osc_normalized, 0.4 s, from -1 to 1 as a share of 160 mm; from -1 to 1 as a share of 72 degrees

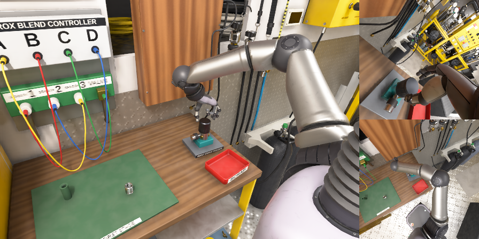R 467 -324 135, 0 0 -100, -46 -89 1, 52, tips 13 9 105, 20 73 106, 5 72 105, -8 34 55. Base. Camera 96 239 553, 56 -63 -54, -74 -67 3

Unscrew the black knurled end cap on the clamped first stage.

[0.002, -0.003, -0.100, 0.000, 0.000, 0.000, -0.01, 0.000, 0.010, 0.001, 0.000, -0.019, 0.000, 0.000, -0.033, 0.002, 0.000, 0.000, 0.006, 0.000, 0.000, 0.000]
